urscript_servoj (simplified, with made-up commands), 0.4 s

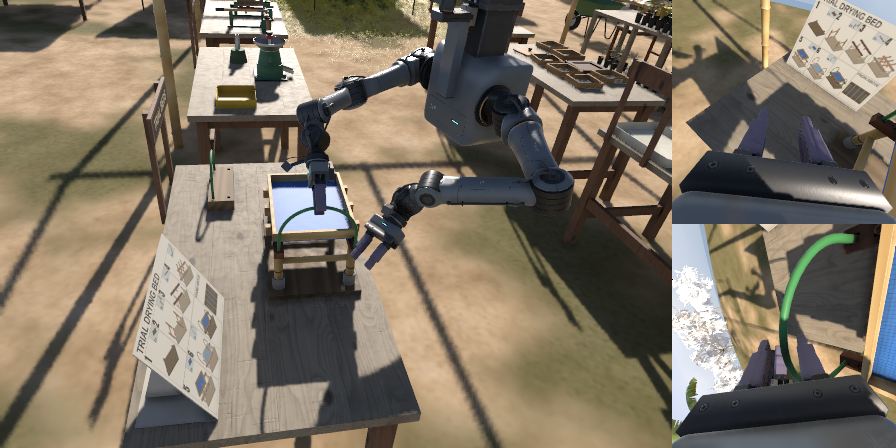R joints 79 -9 -66 43 -57 -1 -35, 626 230 345, 18 72 -67, -16 -65 -74, 36. L joints 66 72 -83 117 -37 -57 -53, 564 390 272, 76 27 -59, 34 -94 0, 42. Torso joints 499. Base. Camera 1061 1250 1079, -35 -74 -58, -92 39 6
right: servoj([1.3745, -0.1541, -1.1598, 0.7559, -0.9941, -0.0242, -0.6090])
right: rq_move(157)
left: servoj([1.1570, 1.2553, -1.4511, 2.0484, -0.6537, -0.9980, -0.9312])
left: rq_move(140)
set_torso([0.499])
set_base([0.000, 0.000, 0.0000])

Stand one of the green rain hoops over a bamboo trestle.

right: servoj([1.3741, -0.1544, -1.1603, 0.7537, -0.9934, -0.0227, -0.6107])
right: rq_move(250)
